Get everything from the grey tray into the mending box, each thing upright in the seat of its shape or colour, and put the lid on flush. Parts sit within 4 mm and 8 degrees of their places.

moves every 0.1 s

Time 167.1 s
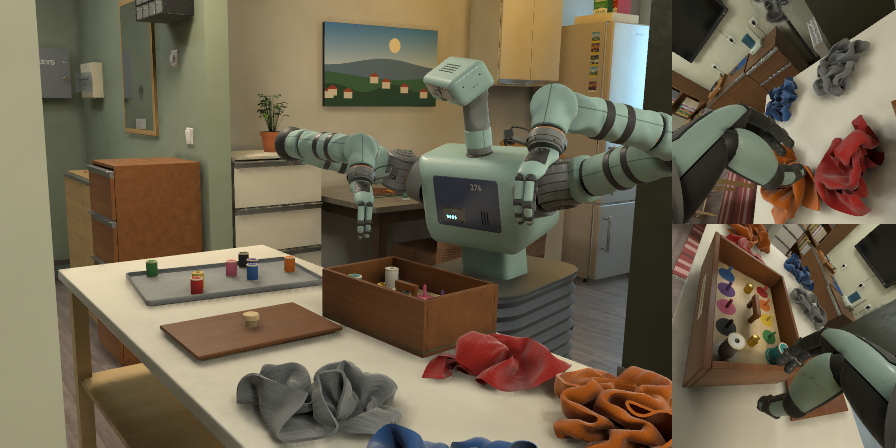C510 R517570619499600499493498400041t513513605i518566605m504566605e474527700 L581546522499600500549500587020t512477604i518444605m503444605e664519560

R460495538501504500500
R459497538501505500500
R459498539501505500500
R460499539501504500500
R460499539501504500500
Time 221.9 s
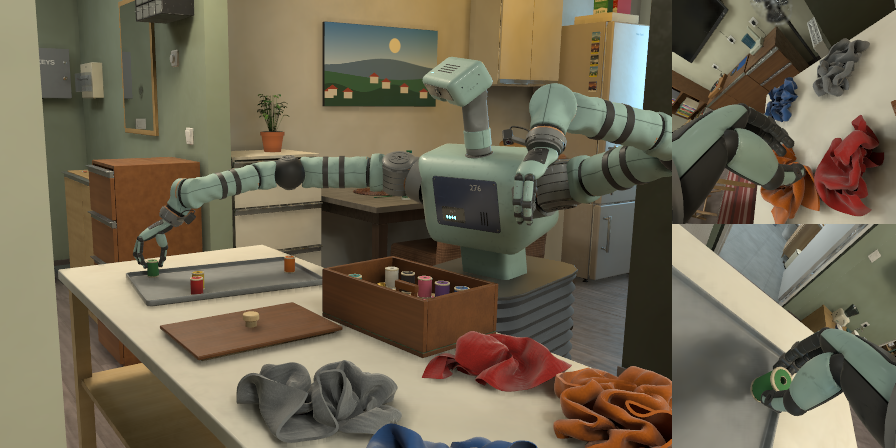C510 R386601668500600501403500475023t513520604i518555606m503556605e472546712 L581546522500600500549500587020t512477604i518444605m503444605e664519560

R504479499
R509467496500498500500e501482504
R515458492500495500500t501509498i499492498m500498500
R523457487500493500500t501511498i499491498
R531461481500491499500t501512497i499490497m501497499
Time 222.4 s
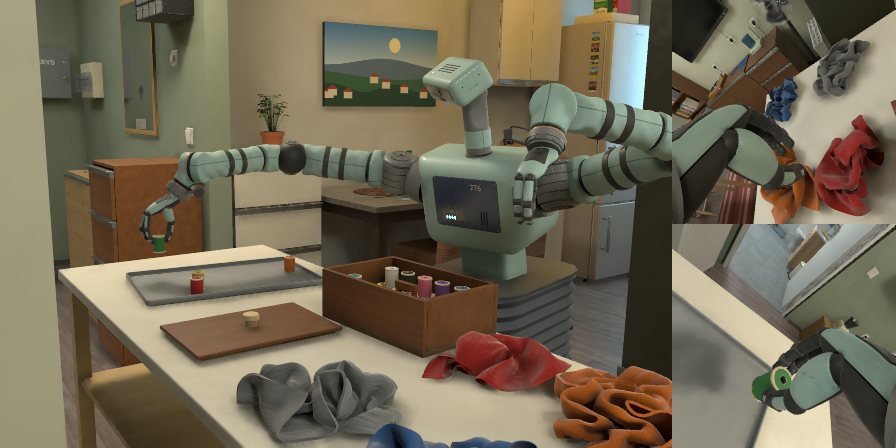C510 R393582663499600500406499467023t512520605i518555606m503556605e473537718 L581546522500600500549500587020t512477604i518444605m503444605e664519560

R537466477500488499500t501513497i499489497
R540472475500487500500t502514496
R542478474500486500500t502515496i499488496m500497499
R544482472500485499500
R546485472500485498500
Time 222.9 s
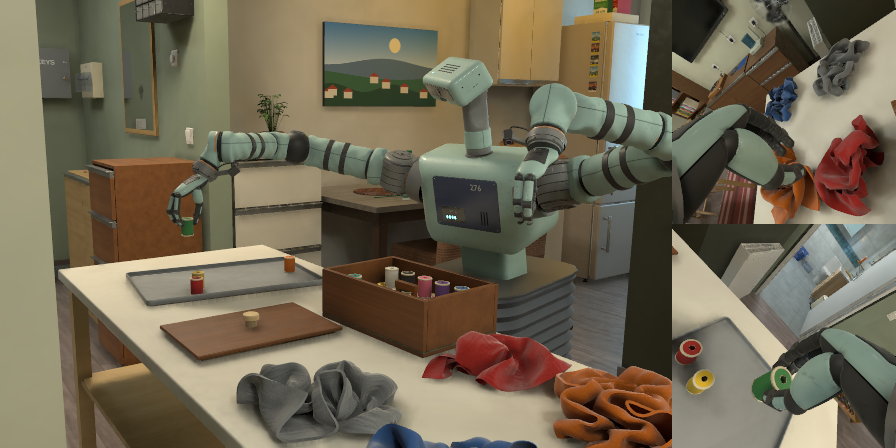C510 R415570648499600501417499444022t512521604i518555606m504556605e475530724 L581546522500600500549500587020t512477604i518444605m503444605e664519560

R546487472500485499500e502492498
R546490471499485499500
R546492470499485499500
R546494470500485499500
R546495471500484499500
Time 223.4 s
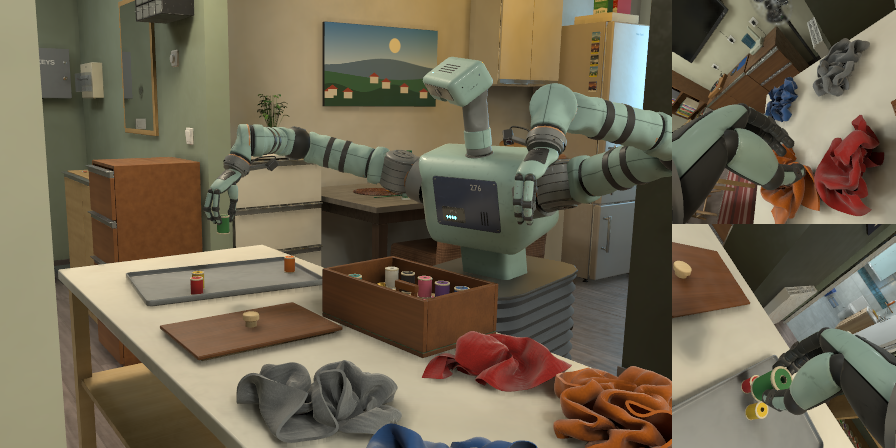C510 R440566632499600500436499423022t512521604i518555606m503556605e476527722 L581546522500600500549500587020t512477604i518444605m503444605e664519560

R546497471500484499500
R546498471500485499500
R546498471500485500500
R546498471499485500500e498497476
R546498471499485499500e499497474
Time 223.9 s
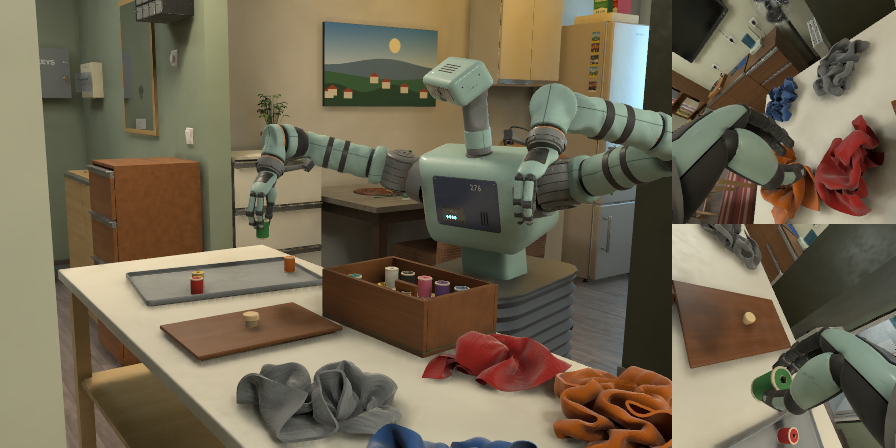C510 R465565615499600500461499408022t512521604i518555606m503556605e474526712 L581546522500600500549500587020t512477604i518444605m503444605e664519560

R546498472500485499500e499501472
R546499472500485500500
R545499471499485500500
R545500471499485499500
R545500472500485499500
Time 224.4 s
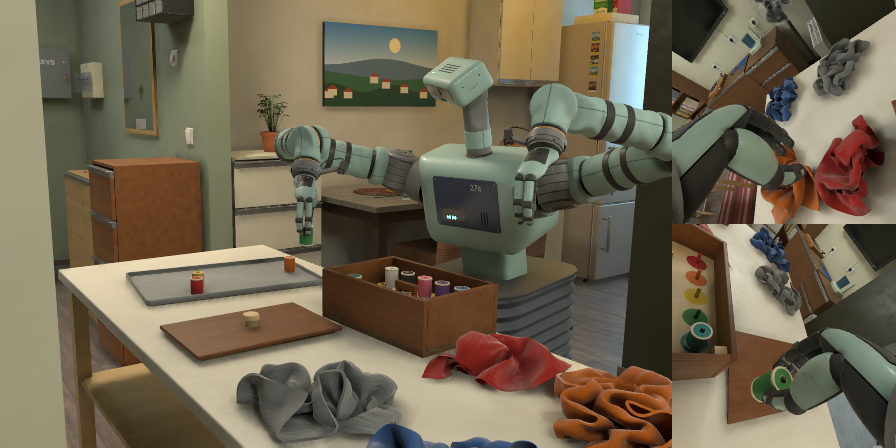C510 R490566598499600500489500401022t512521604i518555606m503556605e474527695 L581546522500600500549500587020t512477604i518444605m503444605e664519560

R545502473500485500500
R545505473499485500500t503515497
R544508472499486500500
R542512473499486499500
R538519477499487499500
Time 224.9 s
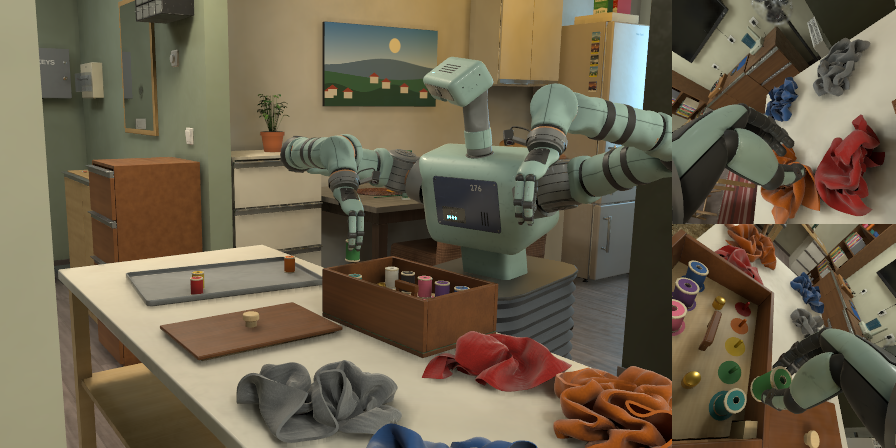C510 R514571582499600500517500401022t512521605i518555606m503556605e480531674 L581546522500600500549500587020t512477604i518444605m503444605e664519560

R531524481499490500500
R519523489499494500500
R508519497499497500500
R502510501
hold
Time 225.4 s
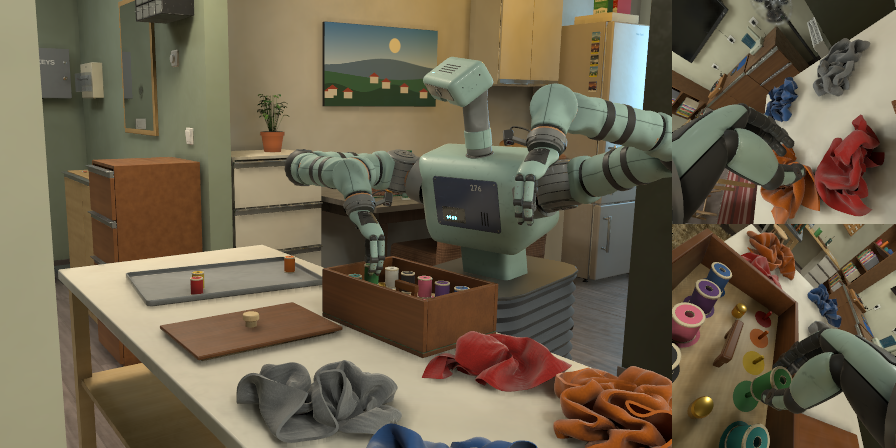C510 R521581577499600499525500403022t512521605i518555606m503556605e483539666 L581546522500600500549500587020t512477604i518444605m503444605e664519560

hold
R500499501
hold
hold
R499498502
R498499503
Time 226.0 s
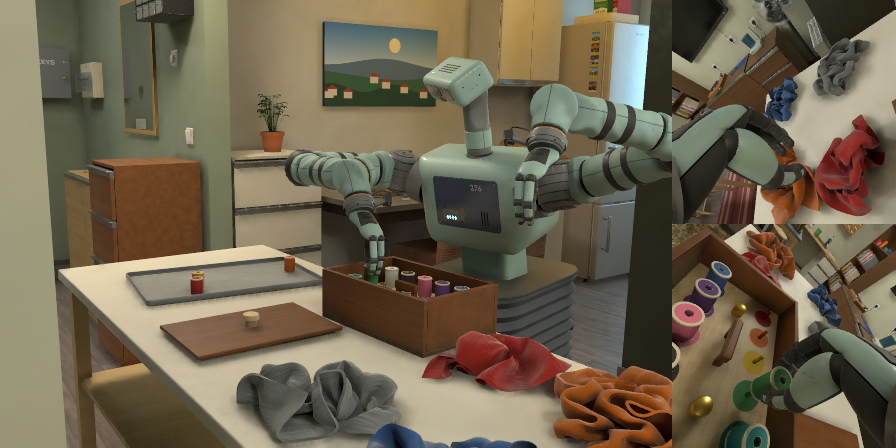C510 R521581577499600499525500403022t512521605i518555606m503556605e483539666 L581546522499600500549500587020t512477604i518444605m503444605e664519560

R499499503
hold
hold
R500500501
R500501502501500499500
R500503502
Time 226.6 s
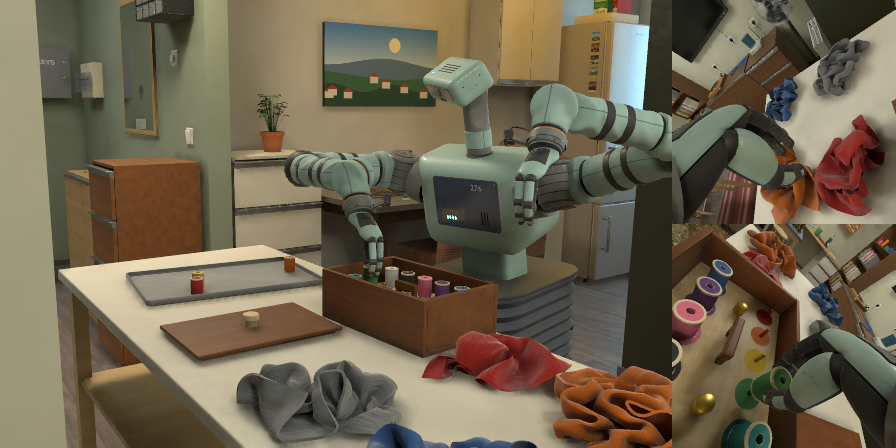C510 R521582577500600500525500403022t512521605i518555606m503556605e483539667 L581546522499600500549500587020t512477604i518444605m503444605e664519560

R500505502
R501507502
R501508501
R500508501
R500508502
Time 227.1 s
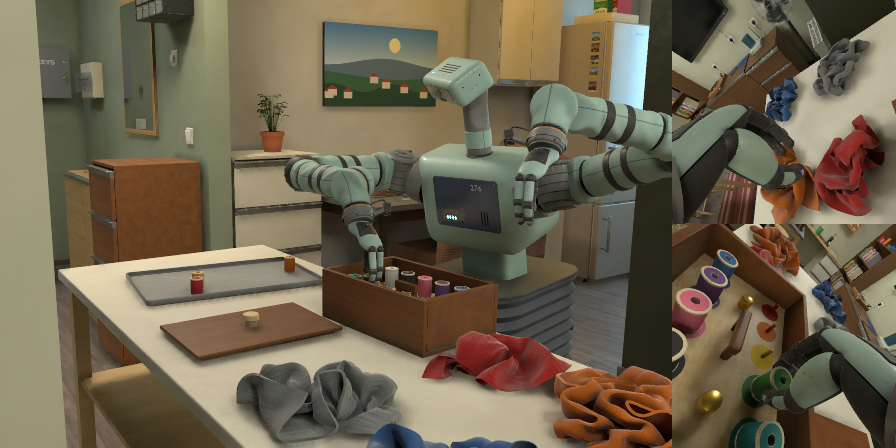C510 R521587577500600500525500403022t512521605i518555606m503556605e483542667 L581546522499600500549500587020t512477604i518444605m503444605e664519560

R500506502
R500504501
hold
R500499502
hold
hold
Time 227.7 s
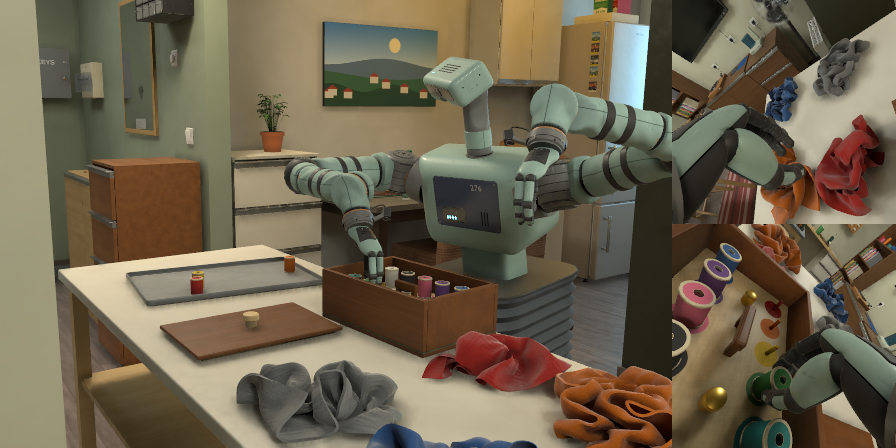C510 R521589577500600500525500403022t512521605i518555606m503556605e483544667 L581546522499600500549500587020t512477604i518444605m503444605e664519560

Rt502512497i499491498m500498499
Rt501504499i500497499m500499499
Rt500499500i500501500m500501500
Rt500499500i500501500m500501500
Rt500498500i500502500m500502500
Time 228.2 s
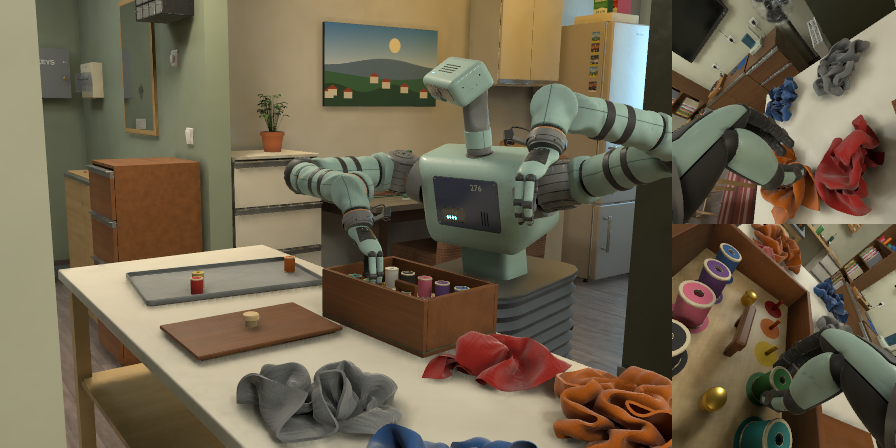C510 R521589577500600500525500403025t512519605i518557606m503557605e483544667 L581546522499600500549500587020t512477604i518444605m503444605e664519560

Rt500498500i500502500m500503500
Rt500495499i500507499m500506500
Ri500508499m500506500
Rt500497500i500506500
Ri499502500
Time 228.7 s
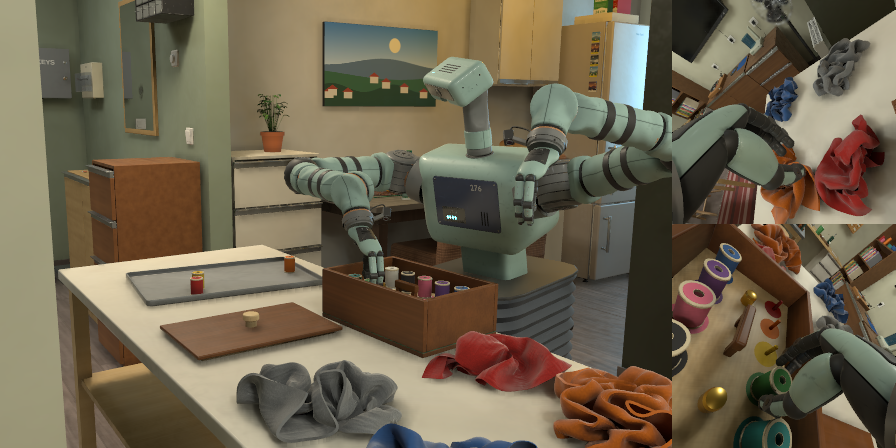C510 R521589577500600500525500403038t512514605i518565606m503564605e483544667 L581546522499600500549500587020t512477604i518444605m503444605e664519560

hold
hold
R500490502
R497480503500501500500
R489470508500503500500
R480464514500505500500t500499500i500502500m500502501
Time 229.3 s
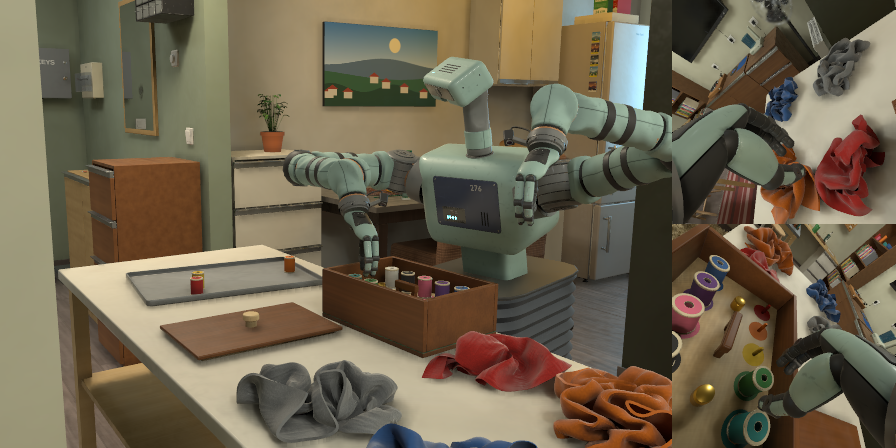C510 R517580579500600500522500402038t512514605i517565605m503564605e482539669 L581546522499600500549500587020t512477604i518444605m503444605e664519560

R470467520500507500500e490478524
R462474525500509500500m500502500
R457482528500511500500
R455489529500512500500
R454494529501512500500
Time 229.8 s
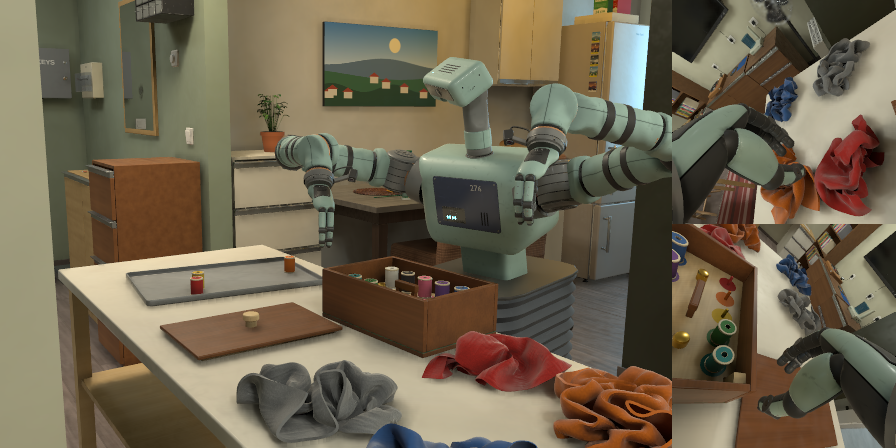C510 R495570593500600499502499400041t512513605i517566605m503566605e475531687 L581546522499600500549500587020t512477604i518444605m503444605e664519560

R454497529501511500500
R454498529500511500500
R454498529500512500500
R455499529501512501500
R455499529501511501500
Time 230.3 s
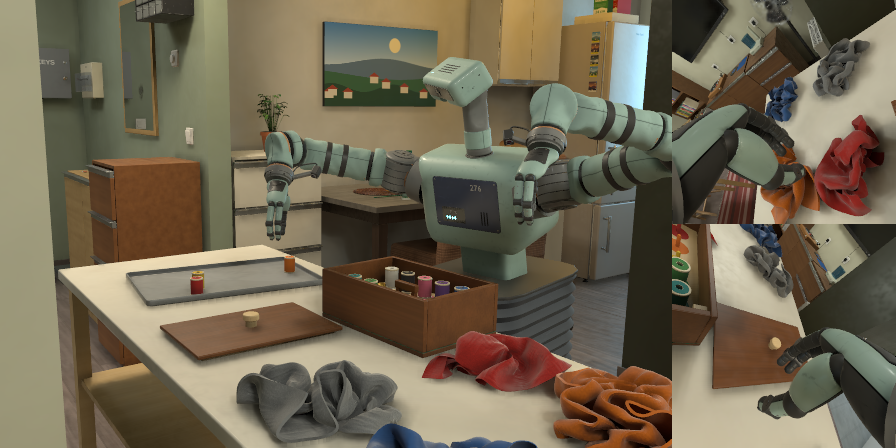C510 R470569609500600500480500402041t512513605i517566605m503566605e473531705 L581546522499600500549500587020t512477604i518444605m503444605e664519560

R454500529500511500500
R455501528500512500500
R455503528500512501500
R455506529500511501500
R455509528500511500500e501502511
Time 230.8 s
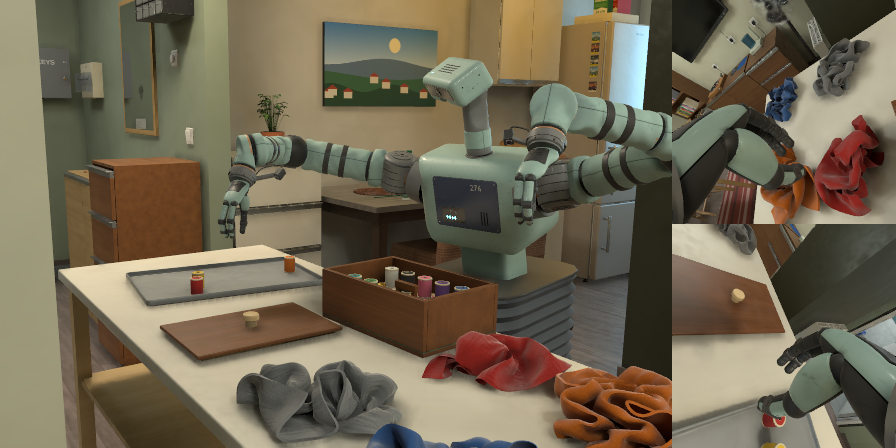C510 R444572625500600500460500408041t512513605i517566605m503566605e473532717 L581546522499600500549500587020t512477604i518444605m503444605e664519560

R456512527500511500500
R458517527500511501500
R462524525501510501500
R469530520500509501500
R477534515500506501500
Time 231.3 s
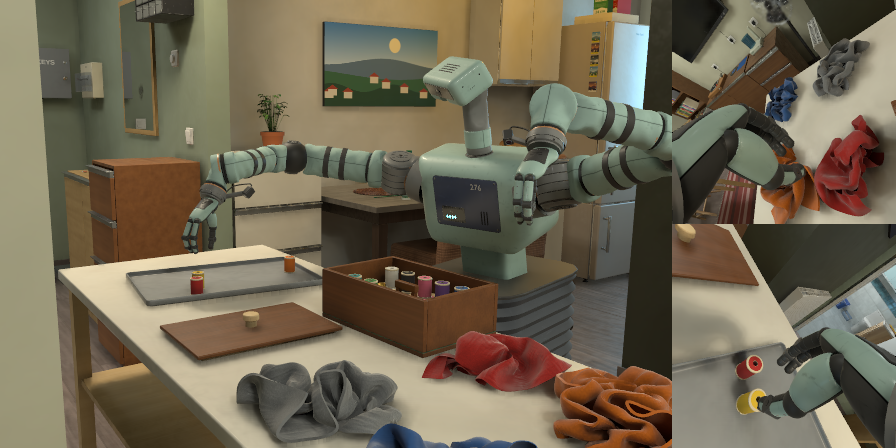C510 R423586638500600500443500418041t512513605i517566605m503566605e474537721 L581546522500600500549500587020t512477604i518444605m503444605e664519560

R487530509500503501500
R496521504500502501500
R500510501
hold
R501499501500500500500
hold
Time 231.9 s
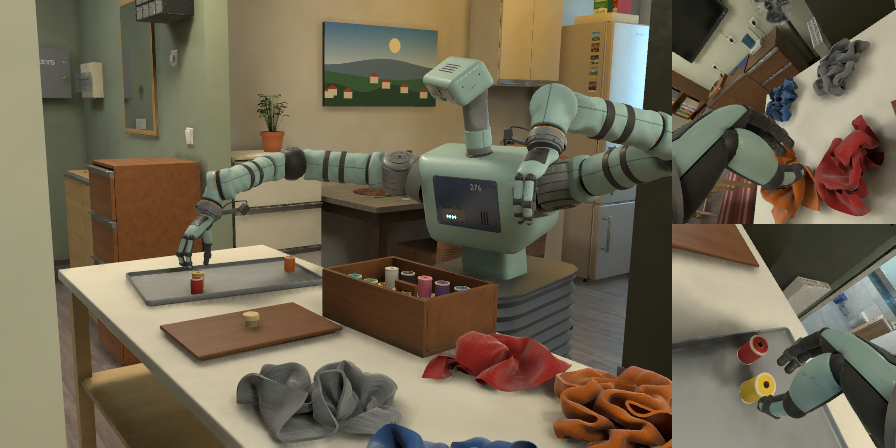C510 R421594640500600500442500419041t512513605i517566605m503566605e473541721 L581546522499600500549500587020t512477604i518444605m503444605e664519561

R501499501
R502503500
R503507500
R503510500
R502512500t500504500i500497500m500498500
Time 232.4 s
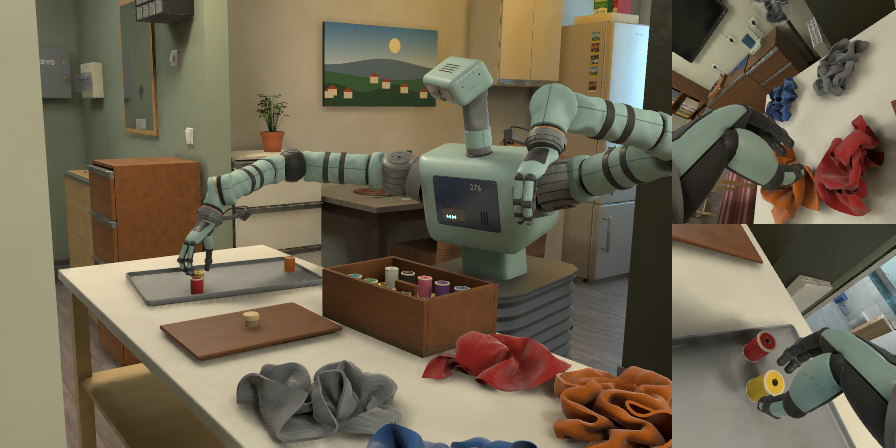C510 R421598639500600500442500419041t512513605i517566605m503566605e473542721 L581546522500600500549500587020t512477604i518444605m503444605e664519561

R501510501t500506500i500495500m500495500
R501507501i500495500
Rt500505500i500495500m500495500
Rt500505500i500495500m500495500
Rt500505500i500495500m500495500
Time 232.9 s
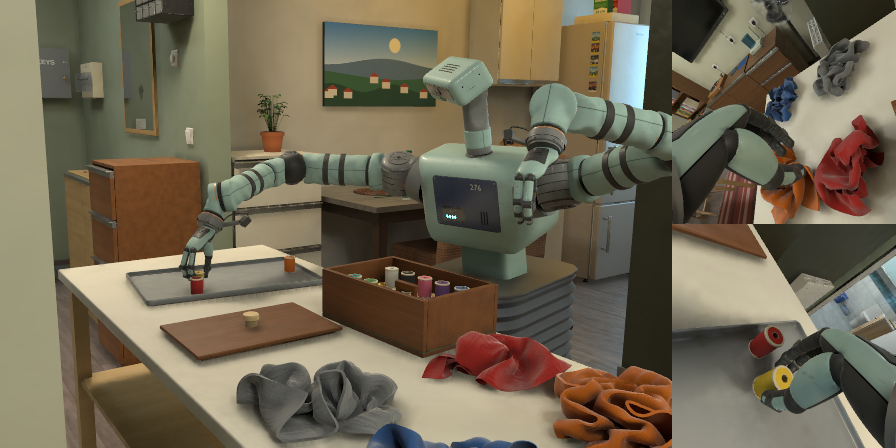C510 R421601640500600500442500419026t512520605i517559605m503559605e473544721 L581546522500600500549500587020t512477604i518444605m503444605e664519561

Rt500505500i500495500m500495500
Rt500503499i500498500m501500500
Rt501508498i500496499m500499500
Rt501513496i500493498m500497499
Rt501514496i500491497m500496498
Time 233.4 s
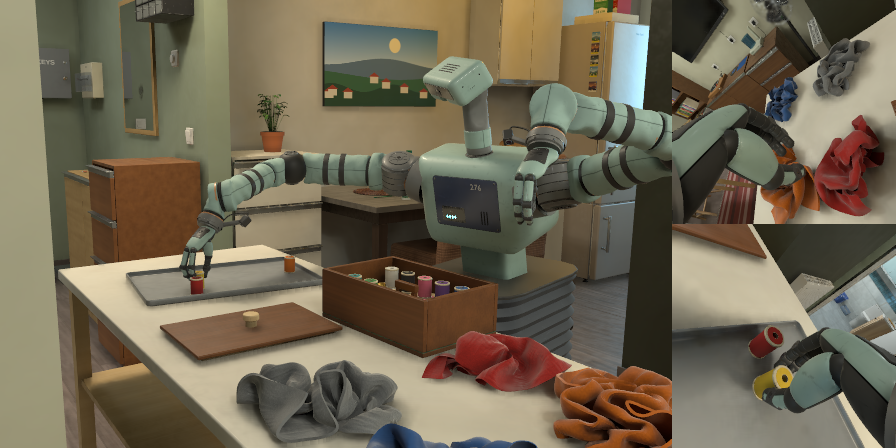C510 R421601640500600500442500419022t512523604i518557606m503558606e473544721 L581546522500600500549500587020t512477604i518444605m503444605e664519560

R501499500t501512497m500495498
R502498500t501509498i500493499
R502498500
hold
Ri499493498
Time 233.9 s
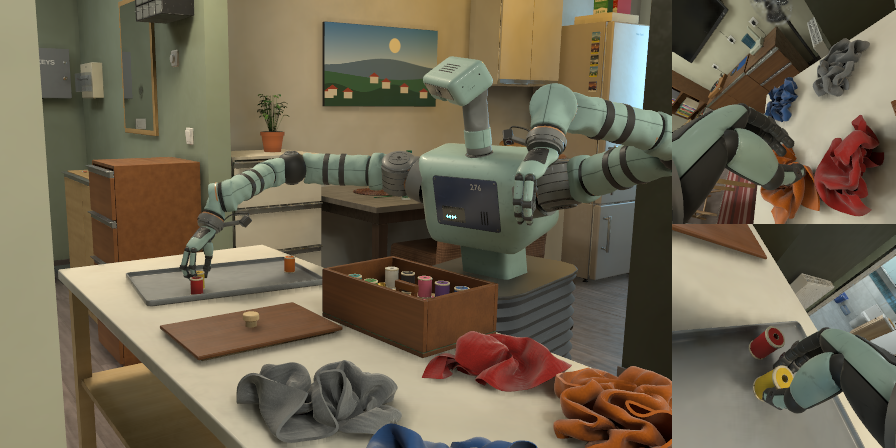C510 R422601639500600500442500419022t512522604i518556606m503558605e473544721 L581546522500600500549500587020t512477604i518444605m503444605e664519561

hold
R501494501
R502485500
R505473498500499500500
R510461495500497500500e501484499
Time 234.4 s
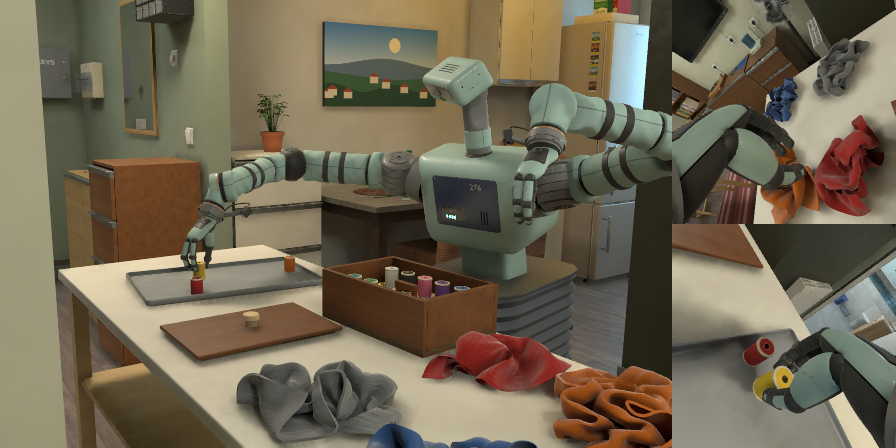C510 R423593638500600500443500418022t512522605i518556605m503558605e473542721 L581546522500600500549500587020t512477604i518444605m503444605e664519560

R518457490500496500500e501481497
R527458484500494500500t502511497
R533463480500492500500t502513497i500493498
R538469476500491499500t502514497i500492498
R542476474500491499500t502514496i500491497
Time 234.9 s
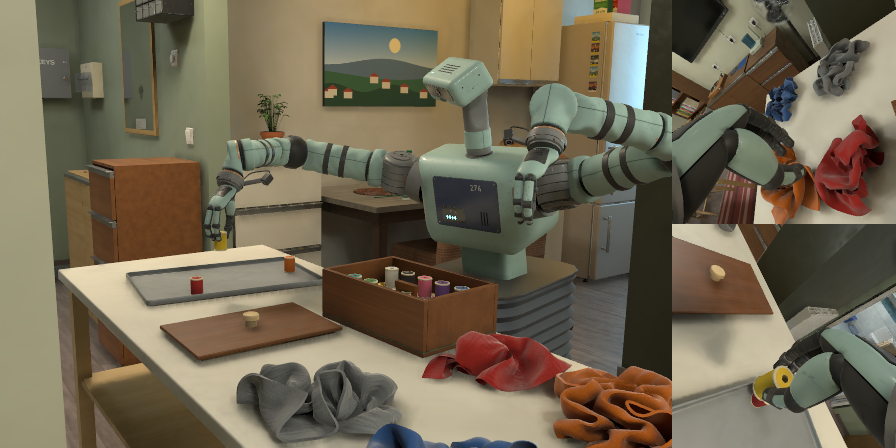C510 R440574627500600500454500411022t513523605i518556605m503558605e474533719 L581546522500600500549500587020t512477604i518444605m503444605e664519560

R544481473500490500500m500495498
R544485472500490500500
R545489472500490499500
R546492472500489499500
R546494472500489500500e500497472
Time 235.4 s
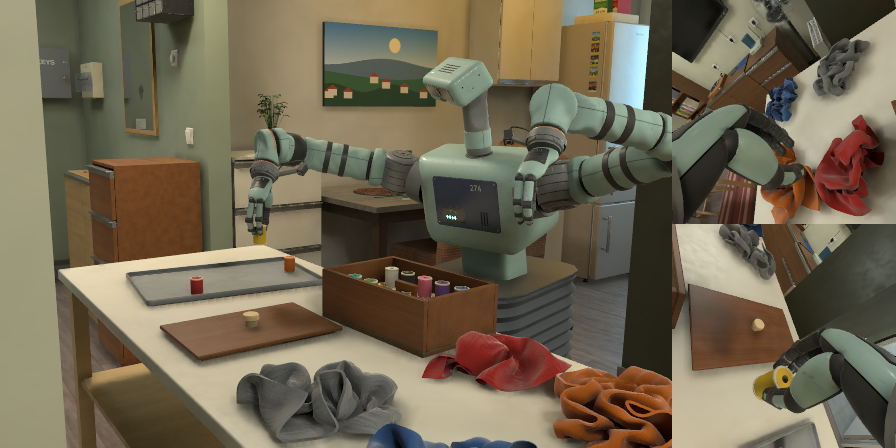C510 R464568611500600500473500404021t513523604i518556605m503557605e473531709 L581546522500600500549500587020t512477604i518444605m503444605e664519560

R546496472500489500500e502495471
R546497472499489499500e502500470
R546497472499490499500e503502468
R545500472500490500500e505503465
R545498471499489500500t501513497i499493498m501496499e508500464
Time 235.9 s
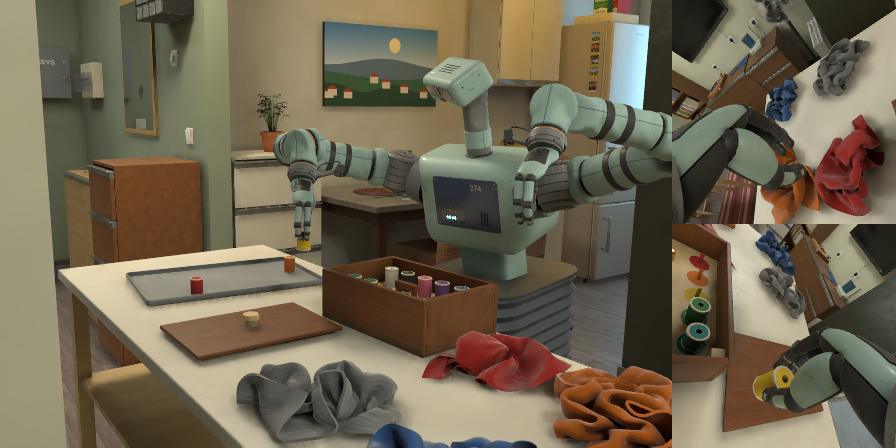C510 R489567594500600501493500400021t513523604i518556605m503557605e475529692 L581546522499600500549500587020t512477604i518444605m503444605e664519560

R546498472499489500500t501510498i499494499m501497500
R546500473499489500500t501511497m501496499
R546501473499489499500t501513497i499492498
R545503472500490499500t501514496i499491497m500495498
R544507473500490500500
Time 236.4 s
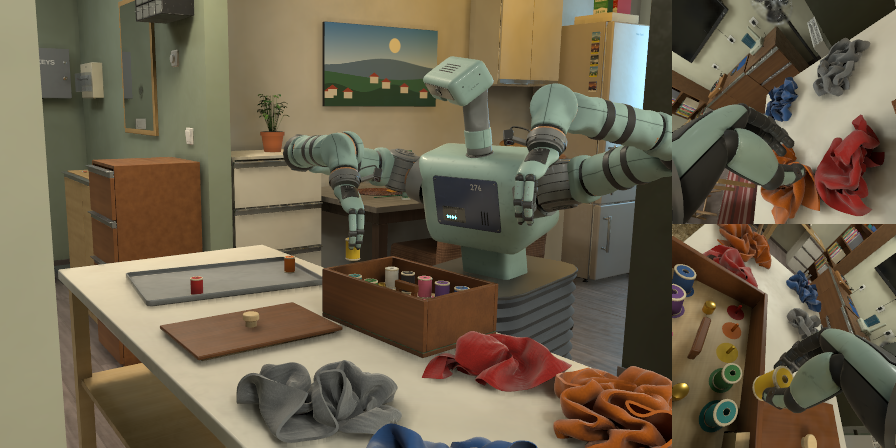C510 R514569578500600501513501401022t512523605i517556605m504558605e482530671 L581546522500600500549500587020t512477604i518444605m503444605e664519560

R541513475499490500500t502514496
R536520478499492500500
R526523485499494500500
R514522493
R504515498
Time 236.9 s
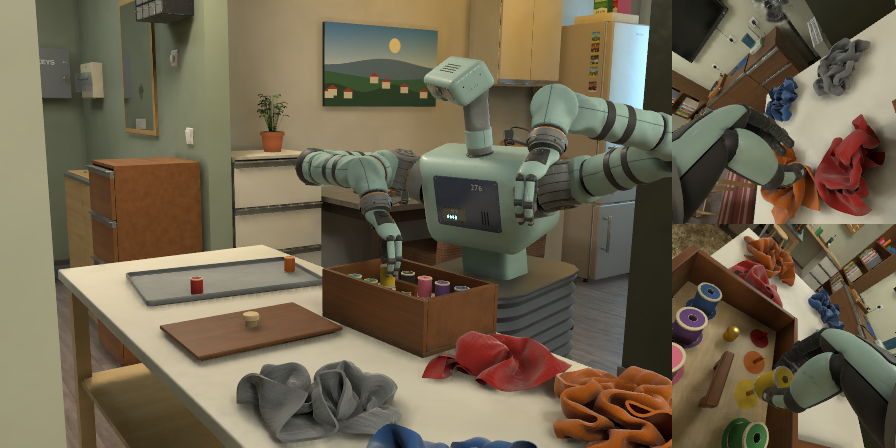C510 R529581568500600501524501403022t513523605i517556605m503557605e490537657 L581546522499600500549500587020t512477604i518444605m503444605e664519560

R500505501t501510498i500494499m500496499
R500500502499499500500
hold
hold
R499501502
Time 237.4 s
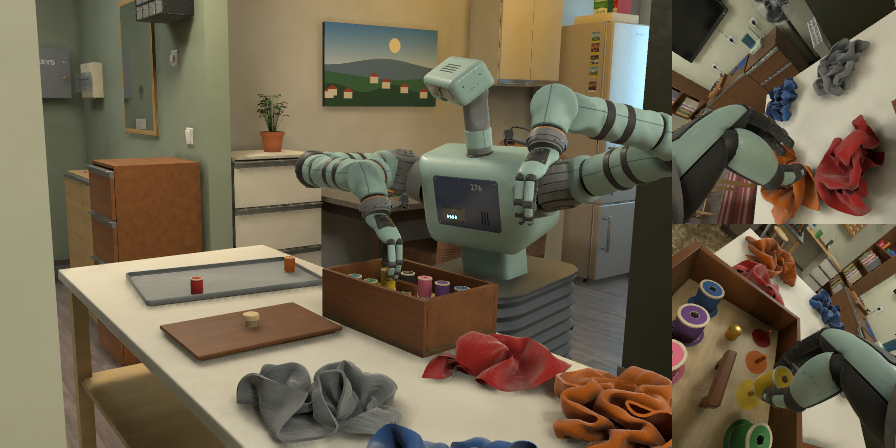C510 R529582568500600500525500403022t513522605i518556605m503558605e490539657 L581546522499600500549500587020t512477604i518444605m503444605e664519561

R499504502499501499500
R499507502
R500509502500500500500
R500510501
R500510501
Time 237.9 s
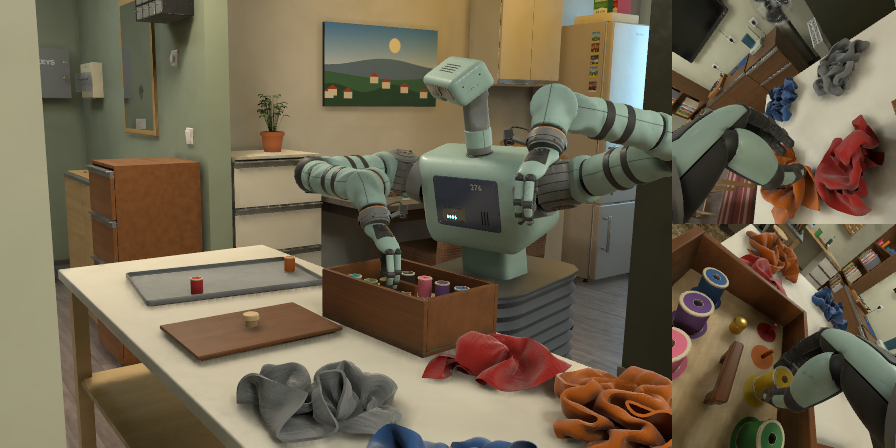C510 R528587568500600499525499403022t513522605i518556605m503558605e489542657 L581546522499600500549500587020t512477604i518444605m503444605e664519561

R501508502
R501505502
R500502502
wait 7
Rt500505499i500497499m500498499
Rt501500500i500499500m500499500
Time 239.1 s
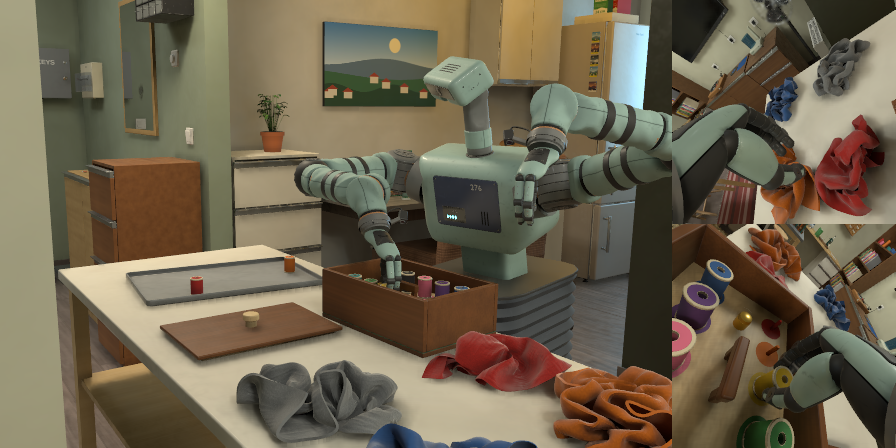C510 R529589568500600499525499403022t513522605i518556605m503558605e489544657 L581546522499600500549500587020t512477604i518444605m503444605e664519561

Rt500499500i500501500m500501500
Rt500499500i500502500m500502500
Rt500498500i500503500m500503500
Rt500497500i500503500m500503500
Rt500493500i500506500m500506500
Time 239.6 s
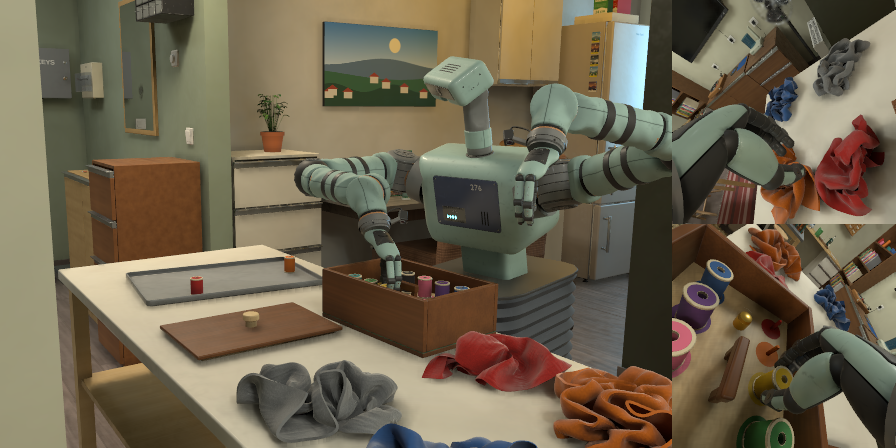C510 R529589568500600499525499403028t513519605i518560606m503561605e489544657 L581546522499600500549500587020t512477604i518444605m503444605e664519561

Rt500495500m500504500
Ri500503500
hold
hold
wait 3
R500490502
